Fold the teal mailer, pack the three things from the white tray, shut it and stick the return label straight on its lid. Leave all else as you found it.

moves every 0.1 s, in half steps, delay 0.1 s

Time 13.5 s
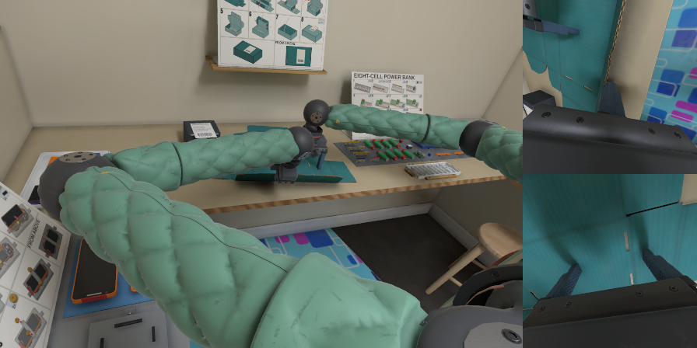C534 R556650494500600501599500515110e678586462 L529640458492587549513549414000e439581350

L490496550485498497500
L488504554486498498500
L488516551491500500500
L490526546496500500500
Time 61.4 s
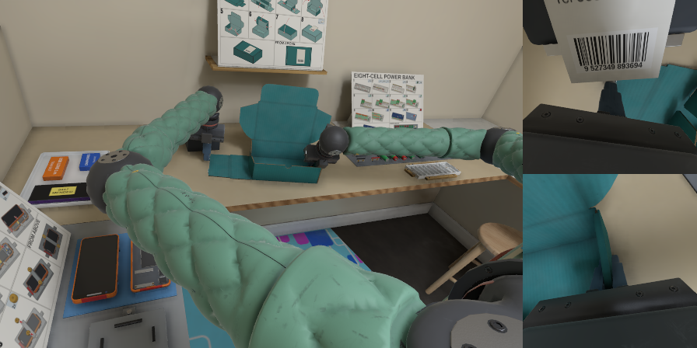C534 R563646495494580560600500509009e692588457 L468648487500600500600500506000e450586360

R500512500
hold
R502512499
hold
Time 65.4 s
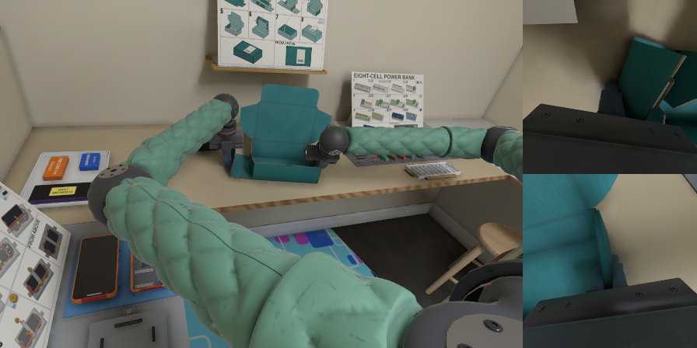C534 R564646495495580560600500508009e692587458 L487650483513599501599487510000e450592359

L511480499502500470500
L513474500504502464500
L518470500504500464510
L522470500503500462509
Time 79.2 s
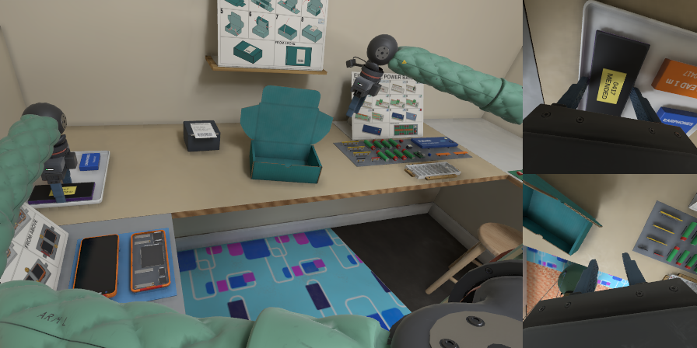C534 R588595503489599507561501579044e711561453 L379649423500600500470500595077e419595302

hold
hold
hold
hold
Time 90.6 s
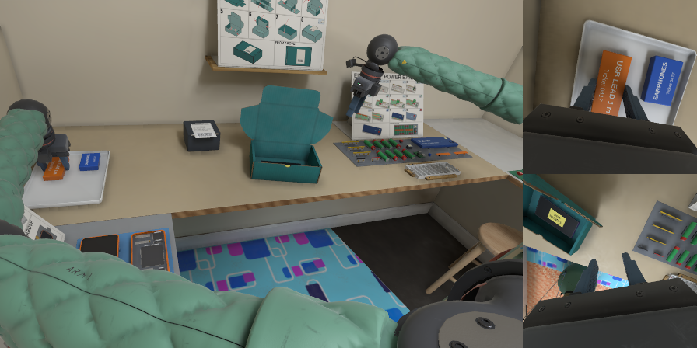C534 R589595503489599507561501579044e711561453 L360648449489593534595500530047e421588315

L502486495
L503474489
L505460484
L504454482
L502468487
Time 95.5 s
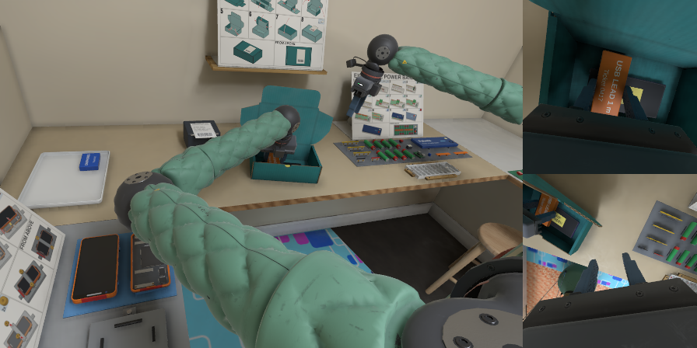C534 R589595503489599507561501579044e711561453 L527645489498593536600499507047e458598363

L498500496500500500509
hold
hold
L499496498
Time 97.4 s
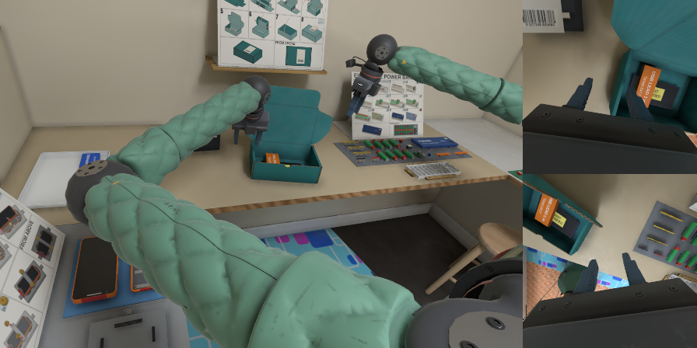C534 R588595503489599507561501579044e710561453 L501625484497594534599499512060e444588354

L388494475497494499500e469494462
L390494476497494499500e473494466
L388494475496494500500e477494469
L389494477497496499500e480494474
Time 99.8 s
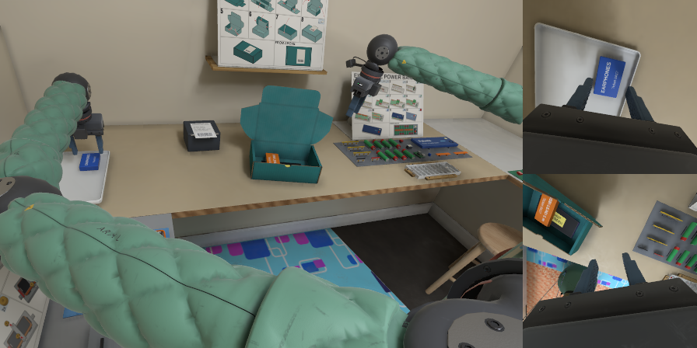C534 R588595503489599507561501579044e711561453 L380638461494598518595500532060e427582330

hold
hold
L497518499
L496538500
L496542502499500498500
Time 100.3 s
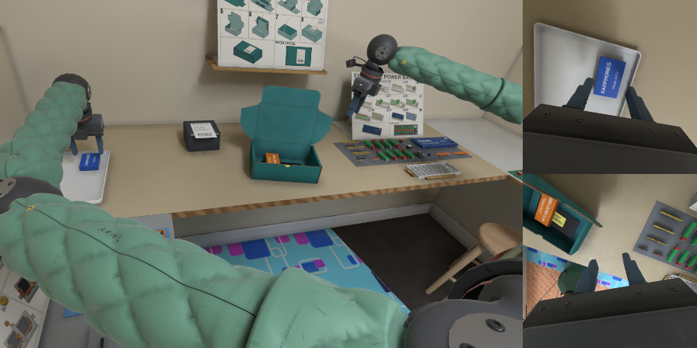C534 R589595503489599507561501579044e711561453 L380639461494598518595500532060e427583331

L497530504
L499520503
L500512500e520502530
L501504497
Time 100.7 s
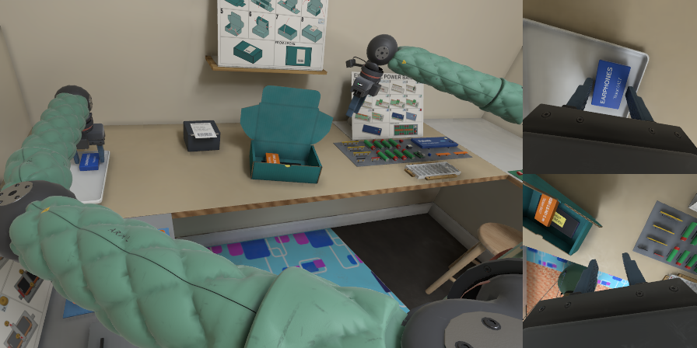C534 R588595503489599507561501579044e711561453 L379647462495598518595499532060e429586334

hold
hold
L501498497500500500483
hold
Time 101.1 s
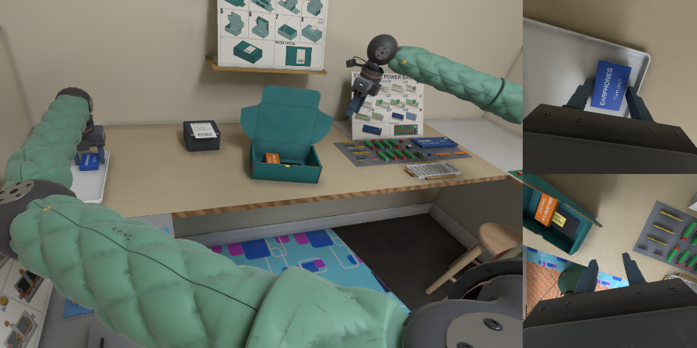C534 R589595503489599507561501579044e711561453 L379648462495598518595499532060e429585334

hold
hold
L500490496
L501480493
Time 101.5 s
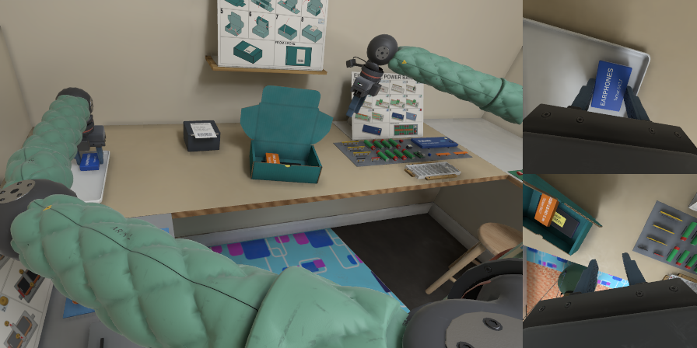C534 R589595503489599507561501579044e711561453 L380648462495598518595500532051e429585334

L502466490
L503454489
L503456492
L501476493
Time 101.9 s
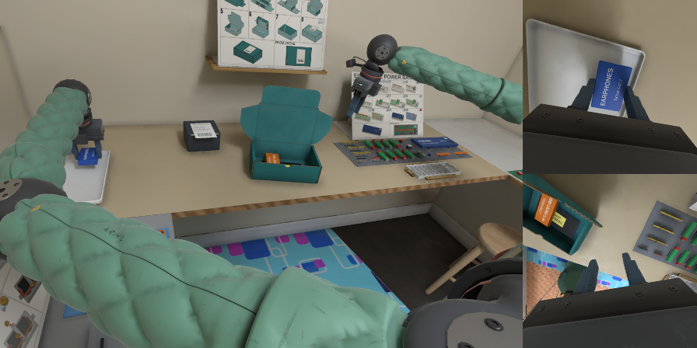C534 R589595503489599507561501579044e711561453 L380641461494598518595500532051e427583331

hold
hold
hold
L501496497
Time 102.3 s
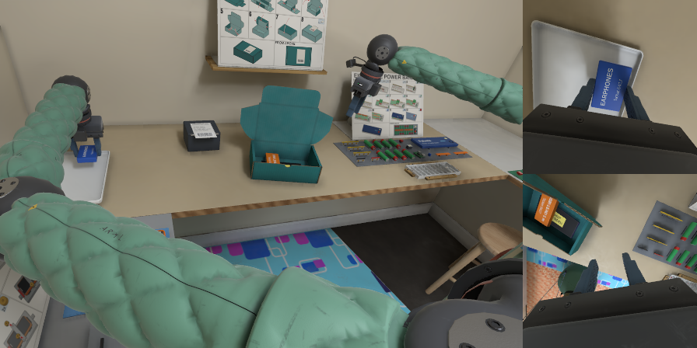C534 R588595503489599507561502579044e711561453 L380640461495598518595500532051e427582331

hold
hold
L500496496
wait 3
L504464498
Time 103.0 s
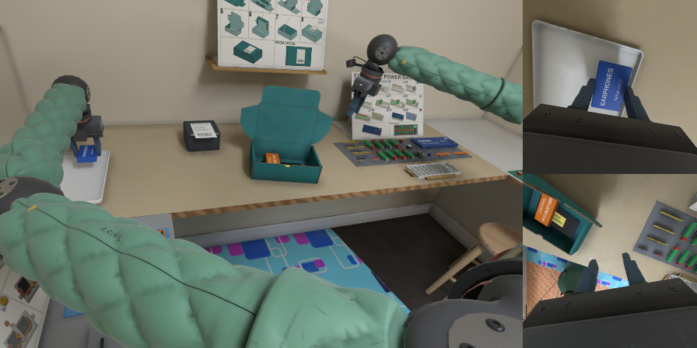C534 R589595503489599507561501579044e711561453 L380639461495598518595500532051e427582331

L513434500500502500500
L540424504500504500500e503470514
L571434510500506500500
L593460514500506500500
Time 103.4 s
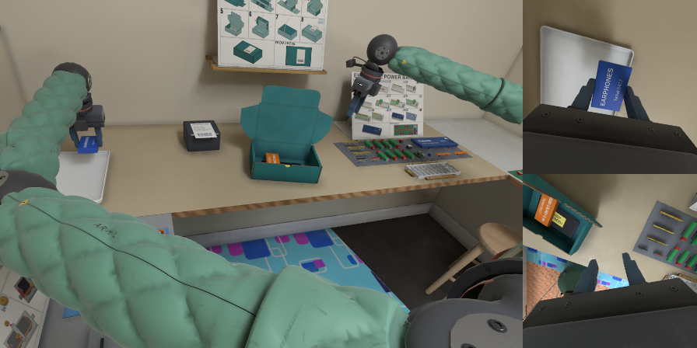C534 R589595503489599507561501579044e711561452 L384629461494598518595500531051e425578329

L606484517502506499500
L608498516
L608498516499504498500e517512527
L610498517499506498500e518508531
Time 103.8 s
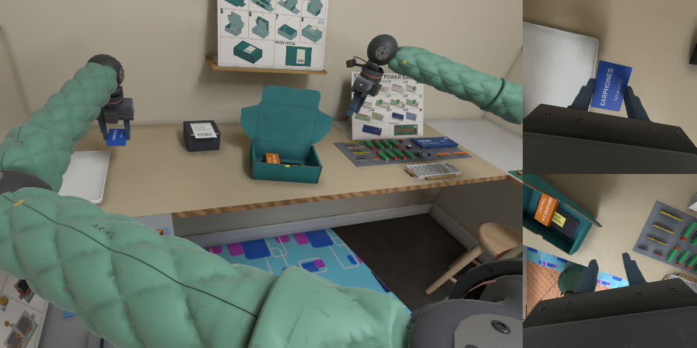C534 R589595503489599507561502579044e711561453 L405624465495598519596500527051e425579328

L609494518
L610496517500504500500
L608496516500506500500
L609496518e527510542
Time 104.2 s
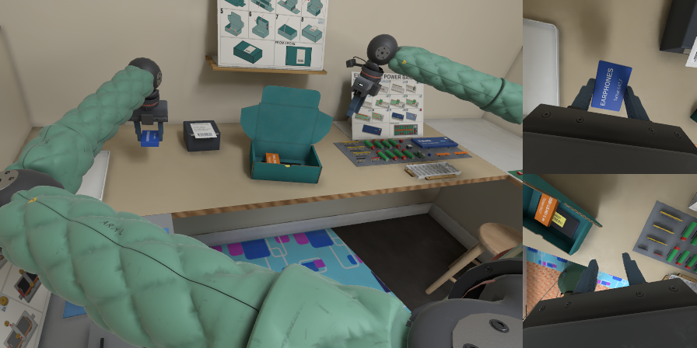C534 R589595503489599507561502579044e711561453 L429624469495598518597500524051e427580332

L609496518501504497500e529508546
L609496518499506498500e532508549
L608496516500506500500
L610496517500504500500
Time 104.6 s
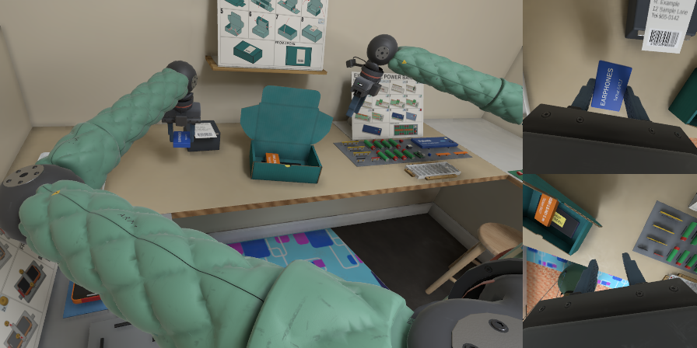C534 R589595503489599507561502579044e711561453 L452624474497598518598500520051e431581339

L610496517500504500500
L610496517500504500500e543506557
L608496516502504499500
L606494517501506497500
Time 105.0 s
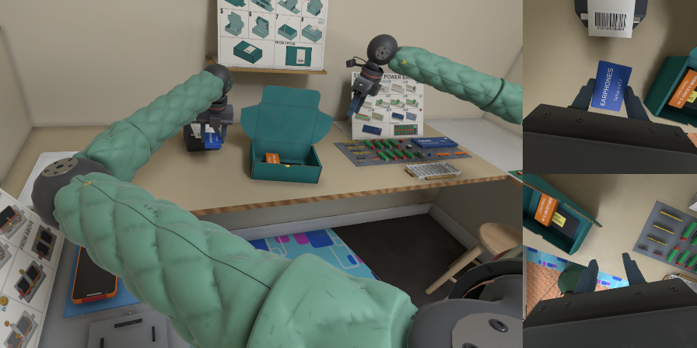C534 R589595503489599507561502579044e711561453 L477624478496598518599500517051e438583348

L609496515
L608496516500504500500e552504556
L608498516500504500500
L609496518500506500500
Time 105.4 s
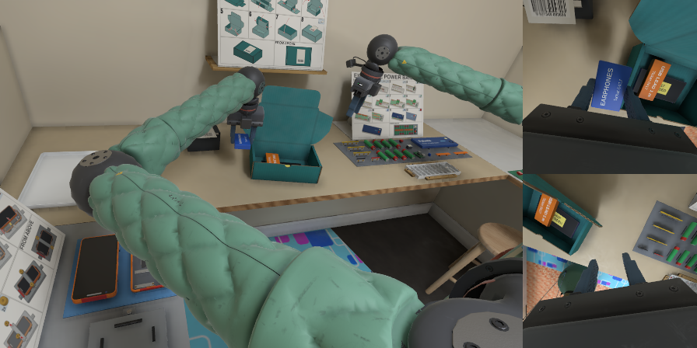C534 R589595503489599507561502579044e711561453 L500624482498598519599500514051e447584358

L608496516
L608494516502504499500
L608496516502504499500e567502555
L606500517500506500500e573500557
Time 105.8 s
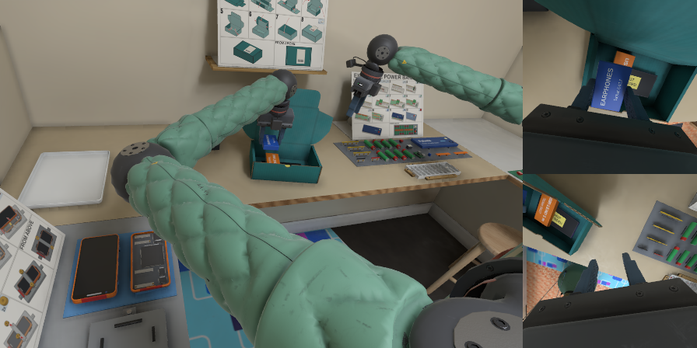C534 R589595503489599507561502579044e710561453 L521624486498598518599500511051e458585369

L602508514e572504552
L567540508502502499500
L533570503502502499500
L509582500
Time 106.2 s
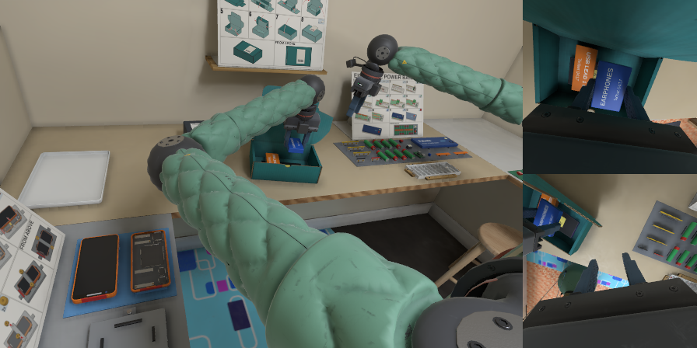C534 R589595503489599507561502579044e710561453 L544628490499598519600500508051e470586377

L501570497
L498546496
L501524497
L501510497
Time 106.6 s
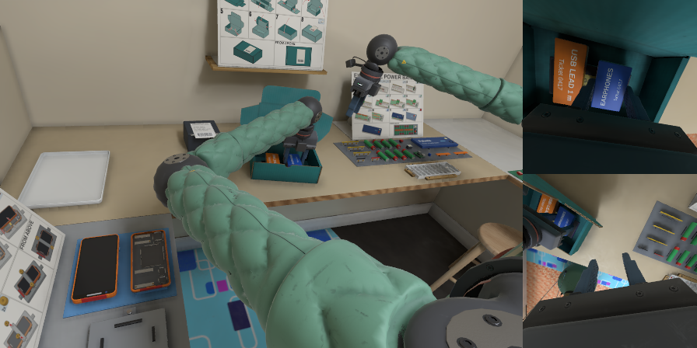C534 R588595503489599507561501579044e710561453 L545643490499598519600499507051e472594376

L501510497
hold
L498500496500500500510
L498498496500500500509
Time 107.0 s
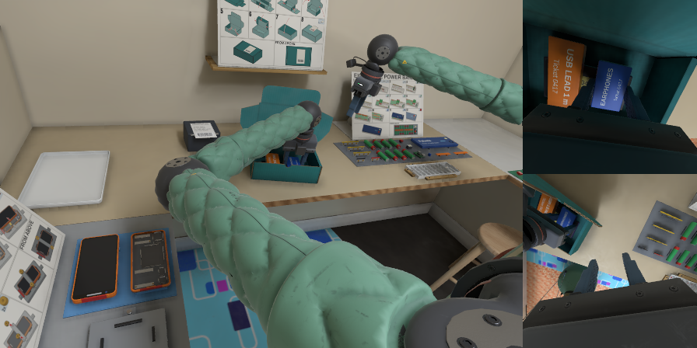C534 R589595503489599507561501579044e710561453 L545646490499598519600500507051e473596376

hold
L501496497
hold
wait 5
L499466498e507484510
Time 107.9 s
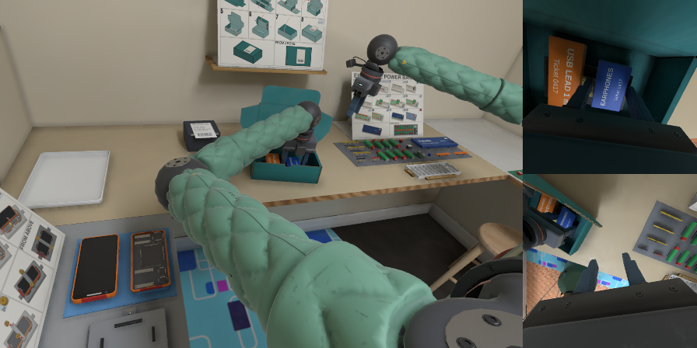C534 R589595503489599507561501579044e710561453 L545646490499598519600500507060e473596376

L499434498e505468513
L496410497e504460516
L487402498502502499500e497458511
L465414498505512497500
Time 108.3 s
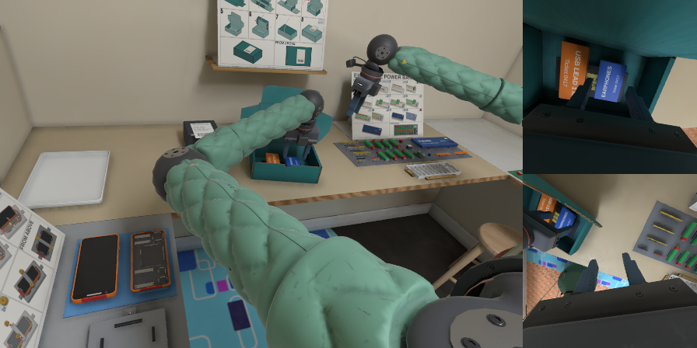C534 R589595503489599507561501579044e710561453 L545634490499598519600500507060e471589377

R495496498 L444426500512524496484
R479500504 L430438500513532495500
R464504512 L426442500515534494500
R449508520 L425444499514532493500
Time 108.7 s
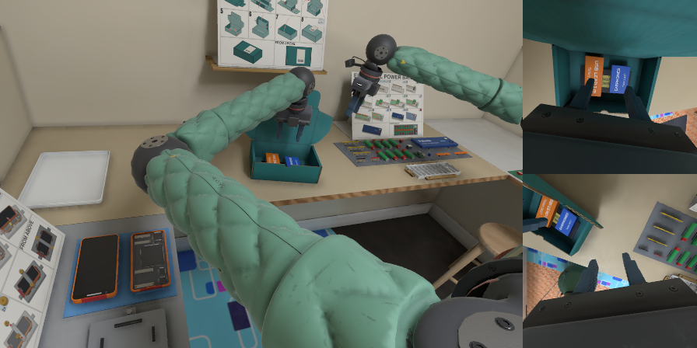C534 R587596504489599507561502579044e709561454 L534618491505597525600497491044e462583372

R443508521502500499500 L423444500514532493500
R448506518e440504527 L425444499515532494500e465490471
R459504512 L425444499515532494500e467488472
R479498507 L426446500513532495500
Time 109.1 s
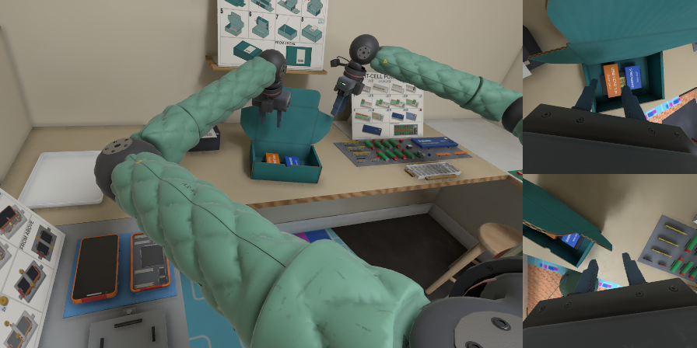C534 R576598509490599507561501579044e698562459 L518607491517593533594495467044e451581363

L426452505515532494500
L429470515515534494500
L430484525515532494500
L439500530513530495500
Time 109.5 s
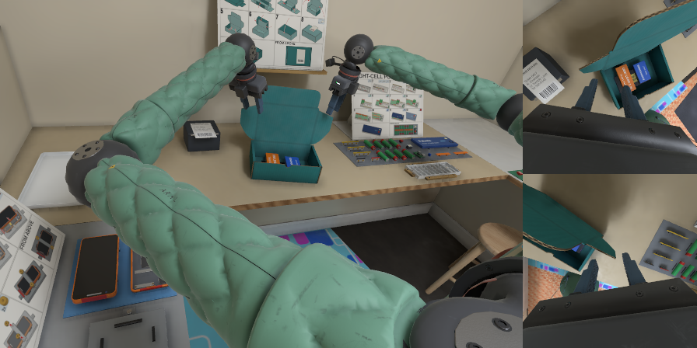C534 R573598510489599507561501579044e696562460 L502598493529588537583496445044e444580357

L455510526512524496500
L474506516
R500496496 L489500506502504499500
hold
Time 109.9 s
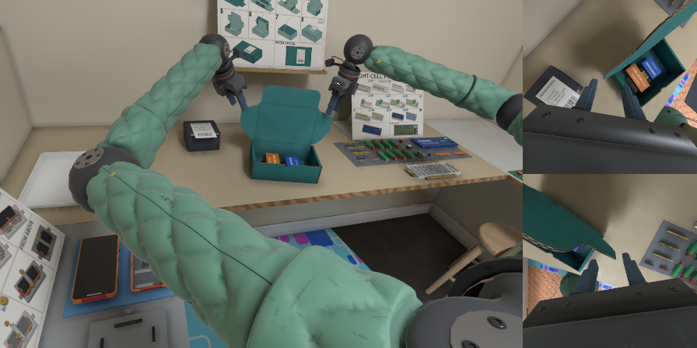C534 R573599510489599507561501579044e696562460 L492600499538585538572498431044e445582357

hold
hold
hold
hold
R499510498 L509520509
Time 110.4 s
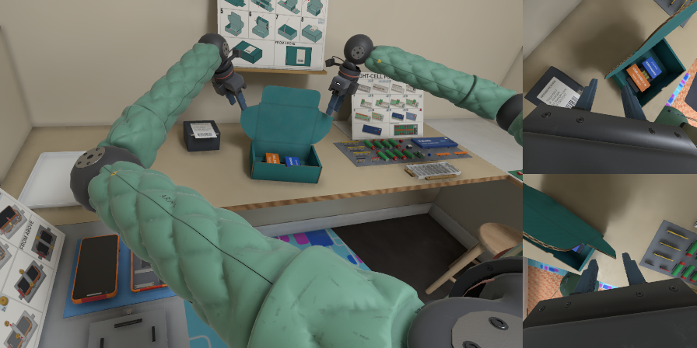C534 R573599510489599507561501579044e696562460 L491599499538585537572498431044e446582357

R497524499500502500500 L519544519
R497532499 L526556525501500502500e535524529
R496530497500500500476 L525550521503500501476e532520526
R497516486 L516528501
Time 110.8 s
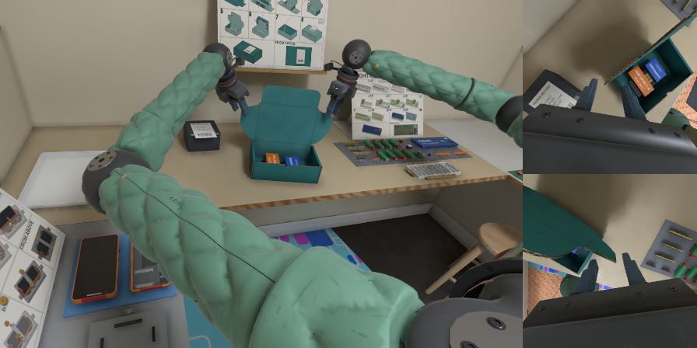C534 R573602510489599507562501578044e696564460 L494606502538585537572498431044e449585360

R496500475501500502460 L507506478502500499460
R495492469501500502460 L507494469500498500475
R491494471500500500476 L510494472
R487496475 L517496477
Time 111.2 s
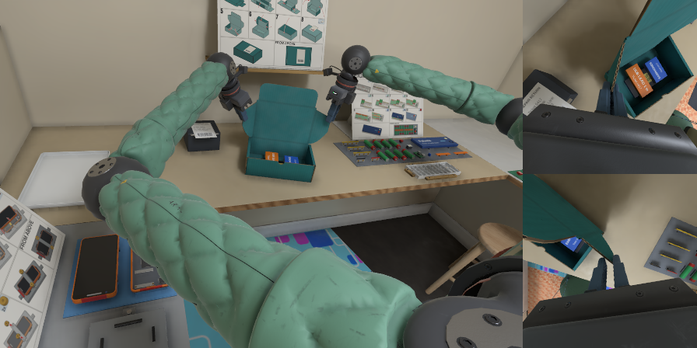C534 R572606506489599508562501579008e697565459 L497611501538584538572499431003e448588358

R488498477500504500500 L514498479502498499500
R487498475504514500500 L517498480504488500500
R484498474510524502500 L520498478509476500500
R483498473511530503500 L520498478511470499500
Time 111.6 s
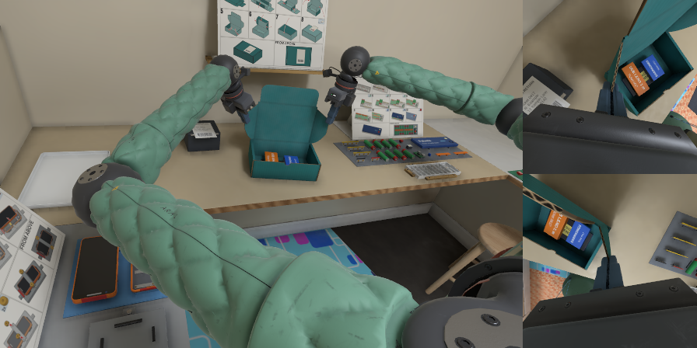C534 R570606502490599509566500575002e696565459 L499612497535584541576500435002e445590354

R484500477511530503500 L519500481511470499500
R484502479509532504500 L520502483510472497500e496516488
R485502481509532504500 L520502483510472497500
R485500481512530505500 L519500485512470496500
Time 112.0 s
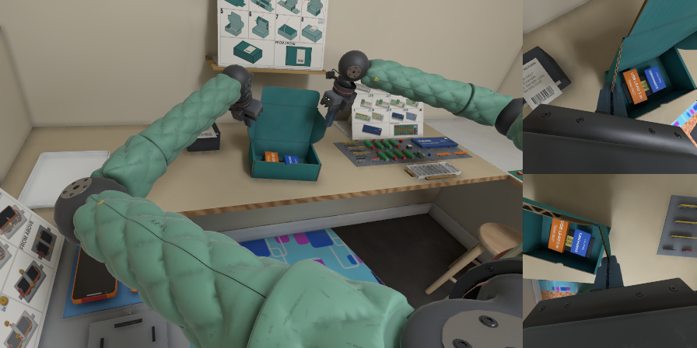C534 R568607498492598519582496557002e695565460 L502612493523580555589504456002e441593348

R485502481512530505500 L519502485512470496500
R484502481510532506500 L519502485511470494500
R485502483510532506500 L519504488511470494500
R485502483510532506500 L517504489512470494500
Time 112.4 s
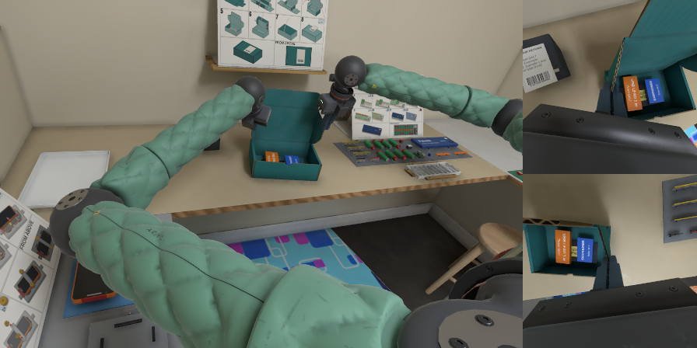C534 R566608494494596528594495535002e693567460 L506613491510575566598505479002e441597345

R485502485511532508500e475506508 L517504489512470494500
R486502487511532508500 L518504491511470492500
R486502487511528508500 L515504490512472494500e522534507
R493510481520518508500 L510512486521482496500e510542486
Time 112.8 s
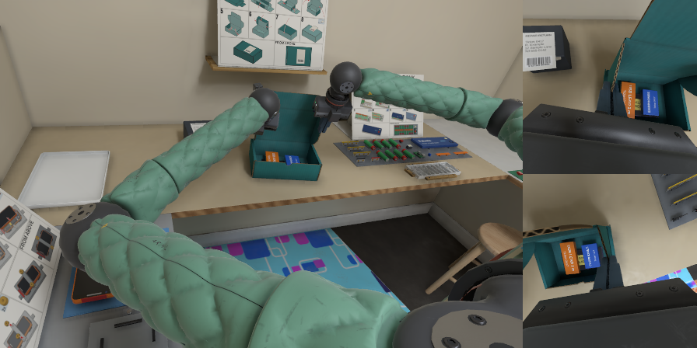C534 R563609492497593537599499511002e690568462 L509615489497569573600501503002e444604345

R498516474530506505500 L505518479529494499500e501554463
R500522470535502502500 L501524477534498500500e501566450
R500522473537500501500 L501522479535500502500
R500526475535500502500 L501526481535500502500
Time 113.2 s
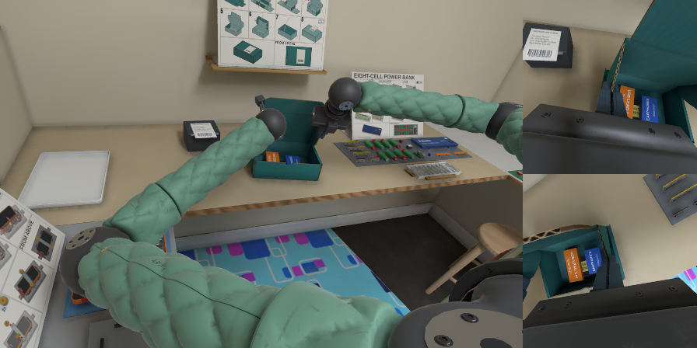C534 R562613487497584554600502503002e689570461 L510618486492553584599499511002e444614338

R501526477535500502500 L502528483535500502500
R501526481535500502500 L502526486535500502500
R501526481533500503500 L500526487535500502500
R496490502490500498500 L500500500499502498500
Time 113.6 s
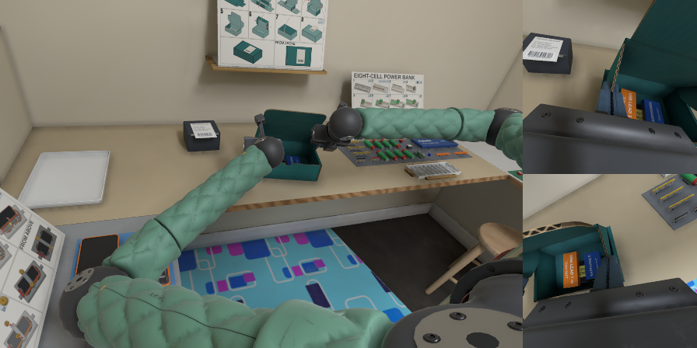C534 R563619483495567574600503504002e689575461 L511622484490534593599499511002e446626330

L499502498498502496500
hold
hold
hold
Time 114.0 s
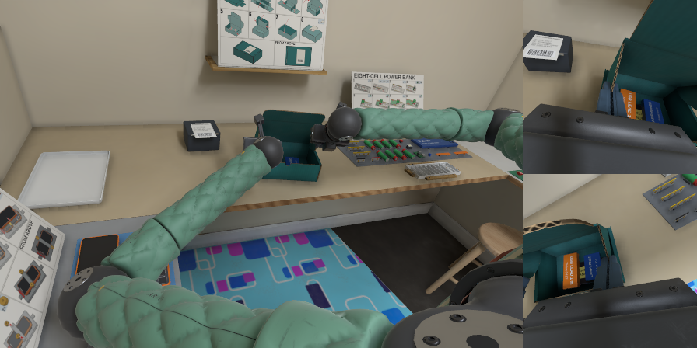C534 R562619483496570572600502504002e689574461 L510623483491536593599499510002e446626330

hold
hold
Le494486505
Le481460512
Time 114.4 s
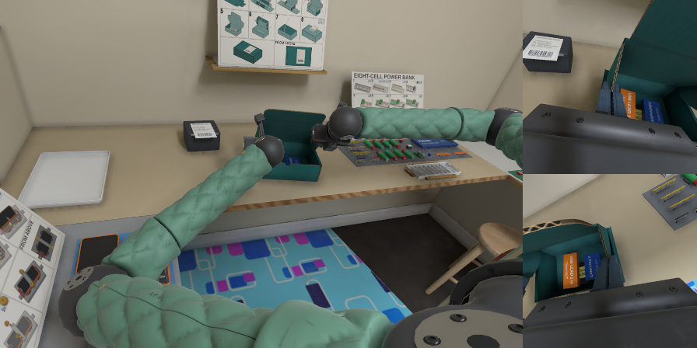C534 R562618484495570571600502504002e689574461 L510622483491536593599499510002e446626330

Le473444514
R501496497 Le476444515
Le477440516
Le480440517
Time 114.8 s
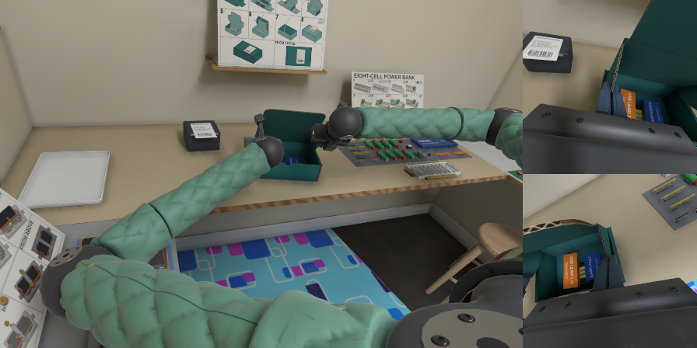C534 R562618484495570571600502504002e689574461 L510622484491536593599499510002e440614332

Le484444517
Le487446518
Le490444519
Le490440519
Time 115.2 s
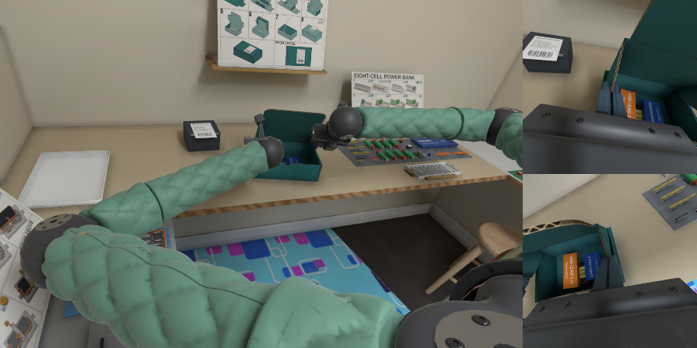C534 R562618484495570571600502504002e689574461 L510622484491535593599499510002e435600335

Le492440520
Le494442519
Le498452517
hold
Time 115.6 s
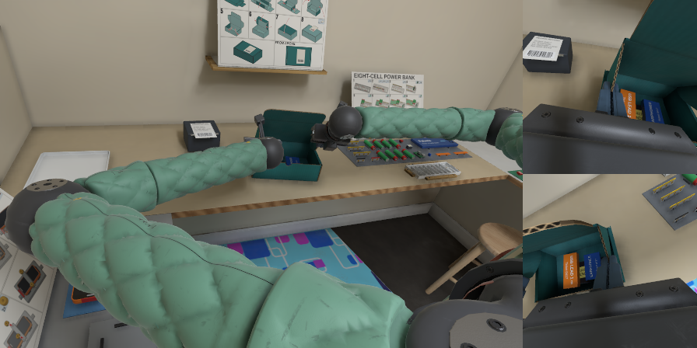C534 R562618484495570571600502504002e689574461 L510622484491535593600499510002e432586338

hold
hold
R498504492509500500500 L499504494511500499500
R499514489519500501500 L500512491521500501500
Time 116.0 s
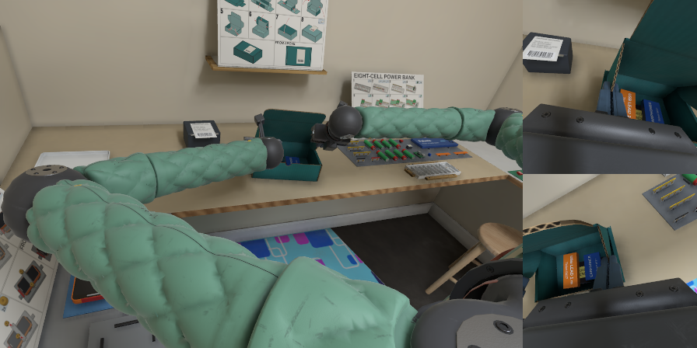C534 R562618484495570571600502504002e689574461 L510622484491535593600499510002e432582339

R500522487522500502500 L501518488525500500500
R501518488522500502500 L502516490523500501500e512566485
R502510490
R500500496504502500500 L502502495504500500500
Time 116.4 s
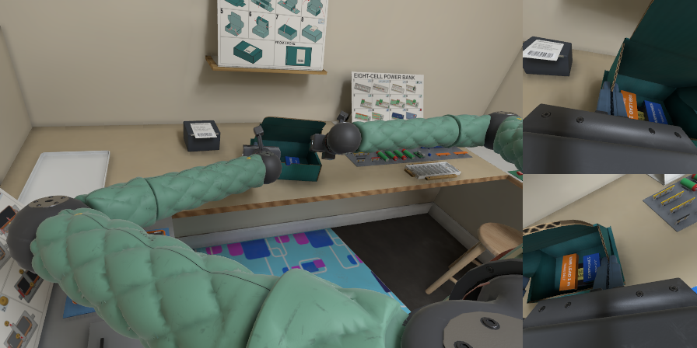C534 R562622482494559580600503505002e688577461 L510625482491520597599498510002e433595335

L500496496
R499496498
R499496498500500500500
hold
R501496497500500500514
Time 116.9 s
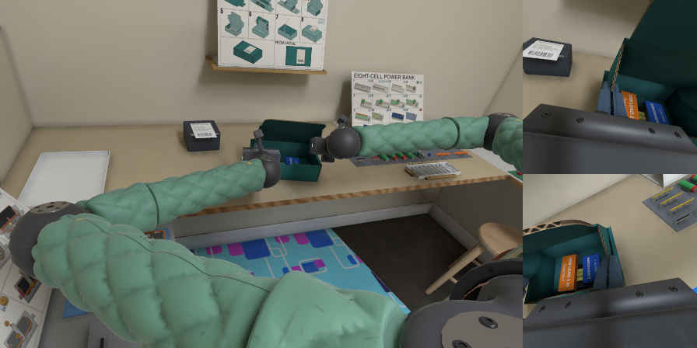C534 R562623482495558581600503504002e688578461 L510626482490519598599499510002e433596335

hold
hold
hold
R503486494497500499500
R510464486493498499500
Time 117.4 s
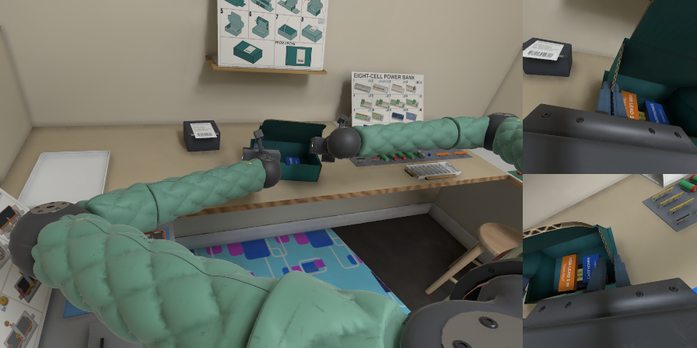C534 R562623482495558581600503504016e688578461 L511626482491519598599499510002e433596335

R525450483488506504500
R538454487484520508500
R545462492481528512500
R549462495482532514500
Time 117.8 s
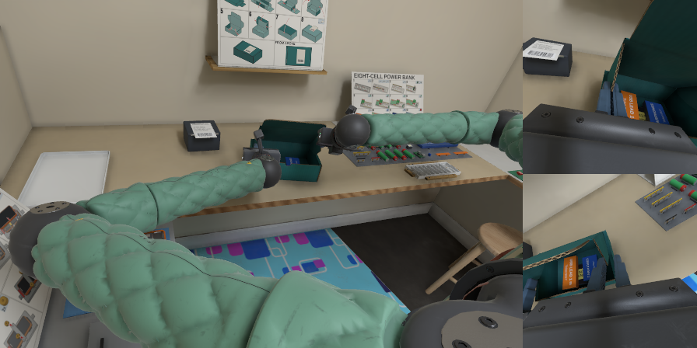C534 R567615479498564577600506498016e692574460 L511626482490519598599499510002e433596335

R547462496482532514500
R544462497482532514500
R534462500482532514500
R518462504482532514500
